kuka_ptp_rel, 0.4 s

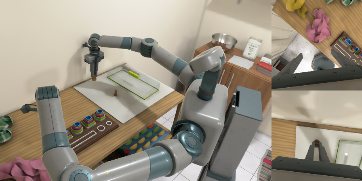R joints 95 34 -98 53 95 -87 42, 779 -375 90, 1 -1 -100, -38 -92 1, 16. L joints 111 59 -94 106 104 -100 76, 553 368 226, -1 0 -100, 48 -88 0, 128. Torso joints 639. Base. Camera 86 917 1023, 23 -78 -58, -93 -36 11

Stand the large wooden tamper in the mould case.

R: PTP_REL {A1 2.31, A2 1.87, A3 0.61, A4 18.44, A5 0.34, A6 -0.72, A7 16.51}
R: GRIP(0.0)
L: PTP_REL {A1 0.00, A2 -0.04, A3 -0.01, A4 -0.07, A5 0.01, A6 -0.01, A7 -0.03}
